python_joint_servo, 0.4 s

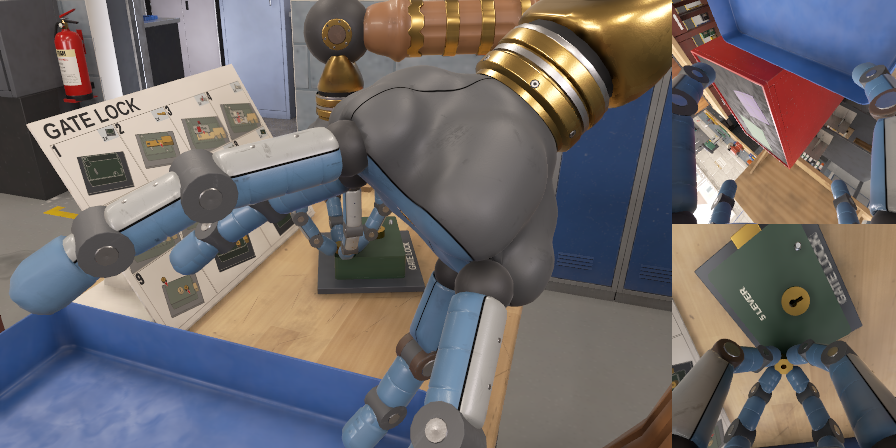R joints 106 -26 -108 81 -25 -90 -105, 590 -5 916, 0 0 -100, -33 95 0, 17, tips 0 -19 177, 19 -1 178, 0 17 177, -18 -1 177. L joints 14 -14 10 121 0 -57 15, 586 482 1089, 69 32 -64, -49 -45 -75, 195, tips 0 110 179, 110 0 179, 0 -110 179, -110 0 179. Torso joints 659. Base. Camera 517 700 1274, 10 -90 -42, -99 -10 -2
right.servo_j([1.857, -0.458, -1.886, 1.411, -0.431, -1.563, -1.836])
right.gripper.move(0.017)
right.move_thumb(0.000, -0.019, 0.177)
right.move_index(0.019, -0.001, 0.178)
right.move_middle(0.000, 0.017, 0.177)
right.move_ring(-0.018, -0.001, 0.177)
left.servo_j([0.237, -0.243, 0.174, 2.107, 0.004, -0.994, 0.254])
left.gripper.move(0.195)
left.move_thumb(0.000, 0.110, 0.179)
left.move_index(0.110, 0.000, 0.179)
left.move_middle(0.000, -0.110, 0.179)
left.move_ring(-0.110, 0.000, 0.179)
torso.move(0.659)
base.move(0.000, 0.000, 0.000)

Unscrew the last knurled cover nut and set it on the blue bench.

right.servo_j([1.851, -0.455, -1.883, 1.414, -0.428, -1.559, -2.601])
right.gripper.move(0.002)
right.move_thumb(0.000, -0.012, 0.174)
right.move_index(0.006, -0.001, 0.171)
right.move_middle(0.002, 0.007, 0.171)
right.move_ring(-0.005, 0.002, 0.171)
left.servo_j([0.237, -0.244, 0.174, 2.105, 0.004, -0.992, 0.254])
